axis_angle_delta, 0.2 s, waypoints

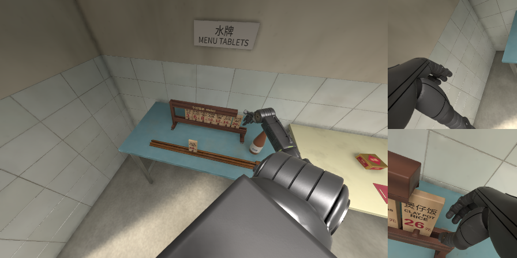R 373 -668 150, 31 14 -94, 40 -92 0, 24, tips 13 21 105, 18 58 105, 4 57 105, -11 57 102, -23 59 92. L 433 249 591, 0 0 -100, -100 0 0, 81, tips 13 10 103, 18 -89 104, 3 -90 105, -11 -90 102, -24 -88 86. Base. Head -39 47. Camera 113 -50 719, 53 -43 -73, -62 -78 0

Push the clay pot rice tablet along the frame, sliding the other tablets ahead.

right position: -0.3 1.0 -2.2; rotation: -0.22 0.63 -0.75 6.3; gripper: 2.3; thumb: 0.0 0.0 0.0; index: -0.1 -0.1 0.0; middle: 0.0 0.0 0.0; ring: 0.0 0.0 0.0; little: 0.0 0.0 0.0
left position: 0.0 0.0 0.0; rotation: -0.43 -0.84 -0.33 0.1
base: 0.0 0.0 0.0
